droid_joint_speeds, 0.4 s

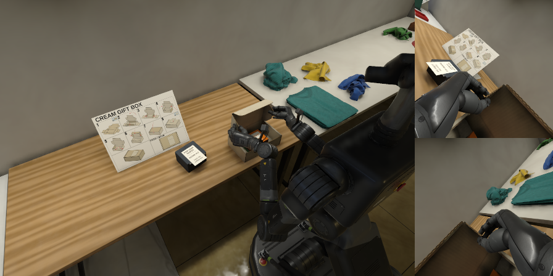R joints 4 2 -25 120 -46 -54 120, 508 -112 179, 87 43 -24, 45 -89 4, 1, tips 16 38 124, 21 55 125, 4 54 126, -13 50 121, -27 49 109. L joints 7 8 -30 120 -44 -58 125, 511 110 179, 86 -45 -24, -47 -88 -4, 0, tips 17 -39 124, 22 -56 127, 4 -54 125, -12 -51 120, -28 -49 109. Torso joints 296. Base. Camera -129 617 943, 61 -33 -72, -51 -86 -4

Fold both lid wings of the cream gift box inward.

[-0.08, 0.19, -0.19, 0.07, -0.16, -0.13, 0.29, 1.00, 0.000, 0.000, 0.000, 0.000, 0.000, 0.000, 0.000, 0.000, 0.000, 0.000, 0.000, 0.000, 0.000, 0.000, 0.000, -0.05, 0.19, -0.21, 0.08, -0.13, -0.14, 0.28, 1.00, 0.000, 0.003, 0.002, 0.000, 0.000, 0.000, 0.001, 0.003, -0.001, -0.001, -0.002, 0.001, 0.000, 0.000, 0.000, -0.001, 0.000, 0.000, 0.000]
